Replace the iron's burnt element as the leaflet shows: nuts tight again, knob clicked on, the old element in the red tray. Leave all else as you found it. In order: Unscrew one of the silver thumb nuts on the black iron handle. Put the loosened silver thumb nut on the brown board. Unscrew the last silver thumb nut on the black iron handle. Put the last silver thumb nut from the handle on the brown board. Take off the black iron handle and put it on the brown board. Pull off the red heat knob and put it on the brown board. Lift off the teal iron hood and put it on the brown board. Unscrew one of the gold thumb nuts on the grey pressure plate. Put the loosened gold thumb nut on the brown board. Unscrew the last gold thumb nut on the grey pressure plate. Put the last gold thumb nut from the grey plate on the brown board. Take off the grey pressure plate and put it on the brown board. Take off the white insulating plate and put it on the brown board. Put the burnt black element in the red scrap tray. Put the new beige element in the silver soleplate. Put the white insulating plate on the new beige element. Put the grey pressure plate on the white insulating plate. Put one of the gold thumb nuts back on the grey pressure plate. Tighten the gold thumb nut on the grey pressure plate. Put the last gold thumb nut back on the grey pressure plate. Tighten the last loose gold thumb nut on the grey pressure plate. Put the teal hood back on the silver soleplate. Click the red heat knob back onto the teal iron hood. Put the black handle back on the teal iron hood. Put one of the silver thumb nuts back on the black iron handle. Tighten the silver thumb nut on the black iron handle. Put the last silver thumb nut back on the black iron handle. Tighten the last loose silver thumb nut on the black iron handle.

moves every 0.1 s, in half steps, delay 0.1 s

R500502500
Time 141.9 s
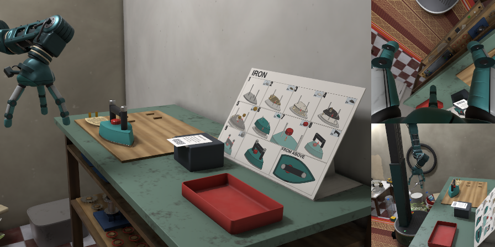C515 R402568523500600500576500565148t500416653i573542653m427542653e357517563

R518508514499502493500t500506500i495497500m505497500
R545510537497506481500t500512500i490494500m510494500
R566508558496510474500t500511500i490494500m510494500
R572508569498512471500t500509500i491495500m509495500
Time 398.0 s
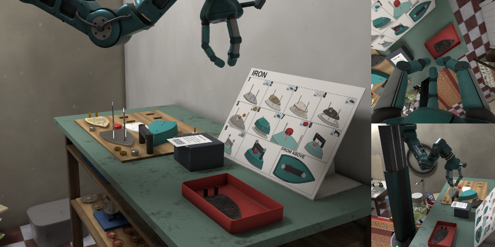C515 R526524497517598487444499417014t500485652i513508652m487508653e456508503

R502510619508494501500
R501512616507492503500
R494518616506492505500
R492522617506492507500
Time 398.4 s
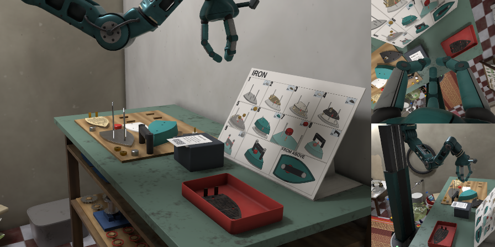C515 R527525522516598493448502415014t500485652i513508652m487508653e457511515

R488526615506492507500
R486526614506490507500
R481526612506490507500
R476526612505490509500
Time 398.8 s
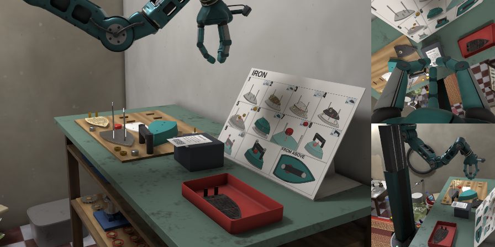C515 R524529546511599497453503412014t500485652i513508652m487508653e457513528

R470528611503492508500
R466528610503492508500
R463528608503490508500
R459528607503490508500
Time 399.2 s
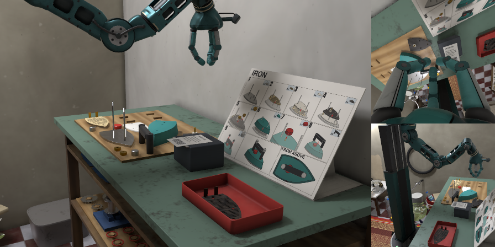C515 R518534569505600500459502409014t500485652i513508652m487508653e454514540

R454528604502490510500
R448528602500492509500
R445528600501492507500
R439528598501490507500
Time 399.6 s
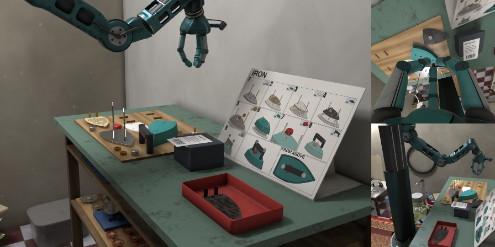C515 R508539591499600501465500406014t500485652i513508652m487508653e450515551

R436528594501490507500
R433528593500490509500
R427528590500490509500
R424526587499490508500
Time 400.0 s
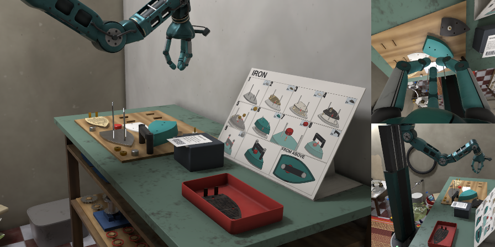C515 R494543611493600500472498404014t500485652i513508652m487508653e444517561

R420528582499492506500
R417528579499492506500
R414528576499490508500
R411528572499490508500
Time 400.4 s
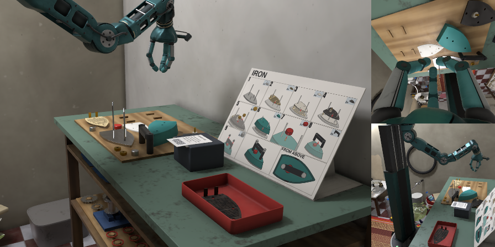C515 R475549630487599498479495402014t500485652i513508652m487508653e434518573

R408528569499490506500
R404530564498490505500
R401532561498490505500
R400536556498490505500
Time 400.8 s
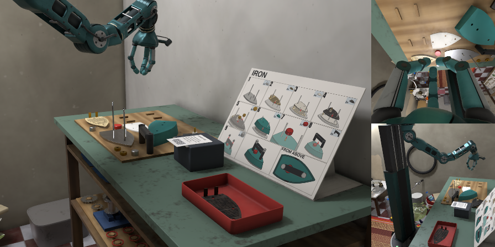C515 R457553642484599496486493401014t500485652i513508652m487508653e427519578

R403540551497492507500
R402546548497492507500
R403552542498490505500
R402558538498490504500
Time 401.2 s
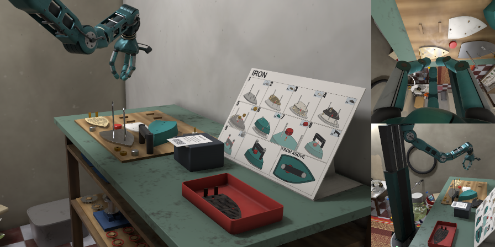C515 R437560653480598492492490401014t500485652i513508652m487508653e418521584

R407566533498492504500
R412576526498492504500
R427586516498494504500
R446590509499496502500
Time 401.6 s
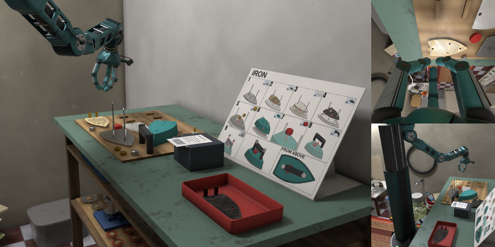C515 R418574659478597488499488401014t500485652i513508652m487508653e408523586

R467584501499498502500
R485572495
R495544496
R499520497
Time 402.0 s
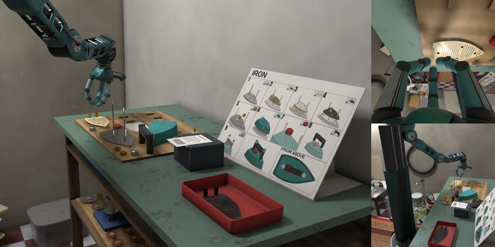C515 R411589659477596487501487401014t500485652i513508652m487508653e404524587

R500506500501500498500
hold
hold
hold
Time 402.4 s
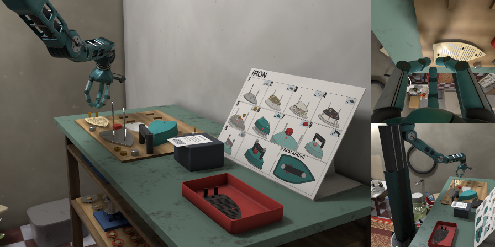C515 R411589659478597487501487401014t500485652i513508652m487508653e404524586

hold
R501526498
R503544499
R503546499
R502534501
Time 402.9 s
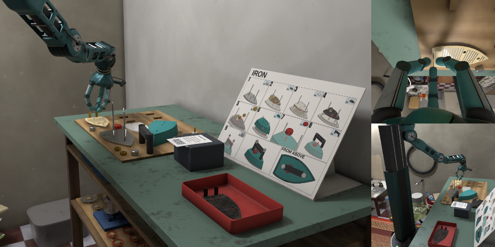C515 R412594659478597487501487401014t500485652i513508652m487508653e404524587

R502522501
R500512500
hold
hold
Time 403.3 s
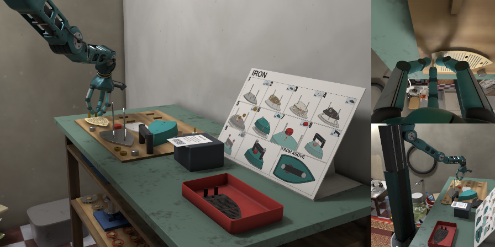C515 R412597659478597487501487401014t500485652i513508652m487508652e405522588

Rt500505500i496498500
hold
Rt500505500i495497500
Rt500505500i495497500
Rt500505500i495497500
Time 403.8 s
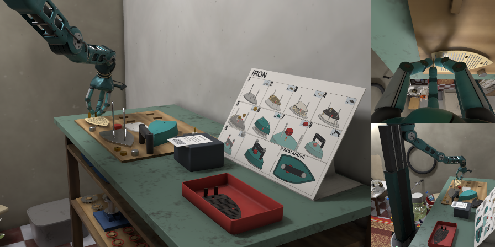C515 R412597659478597487501487401008t500490652i510506653m487508652e405522588

Rt500499500i495497500
Rt500511493i486492490m515491491
Rt500522485i473485477m528484479
Rt500524484i472484475m529483478
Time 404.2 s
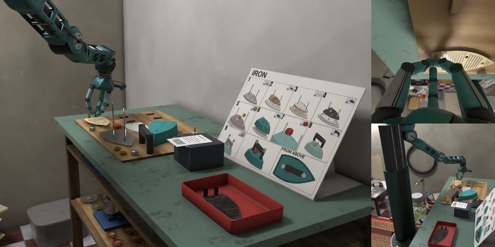C515 R412597659478597487501487401004t500491653i506504653m488507652e405522588

Rt500521486i475486479m524486482
Rm523487484
Rt500521487
R500506500498500499500
R499504502495500498500
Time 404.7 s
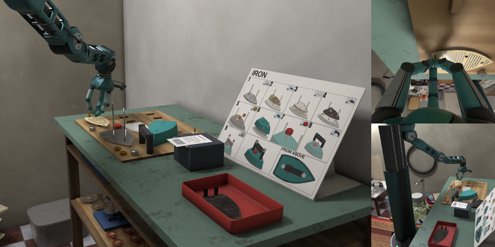C515 R412597659478597487501487401000t500493651i506503652m490506651e405522588

R499502502491500496500
R498500504490500493500
R499500502490500493500
R499496502492500494500
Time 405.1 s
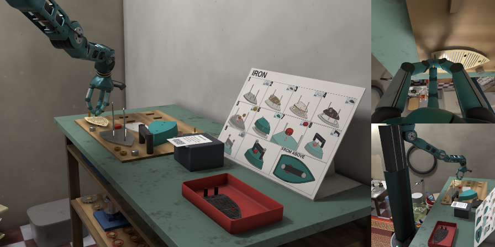C515 R412597659481596481500481402000t500493652i506503652m490506651e404515594

R500488500493500497500
R500478500
R500470500
R499468497
